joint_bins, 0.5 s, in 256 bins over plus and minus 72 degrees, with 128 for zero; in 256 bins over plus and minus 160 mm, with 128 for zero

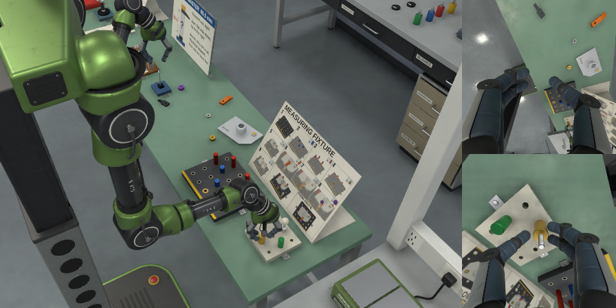R joints -4 -7 88 -28 -49 -134, 460 -234 60, -1 0 -100, -87 50 1, 27, tips 0 -23 145, 12 21 147, -12 21 146. L joints 44 9 120 39 -108 130, 421 460 354, 0 0 -100, 90 -43 0, 32, tips 0 25 146, 12 -24 147, -12 -24 146. Torso joints 816. Base. Camera -75 -942 1367, 35 60 -72, 86 -50 0

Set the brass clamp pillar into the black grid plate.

128 128 128 128 128 128 36 128 131 129 128 123 128 128 125 129 128 128 128 128 128 128 65 128 128 128 128 128 128 128 128 128 128 128 128 128
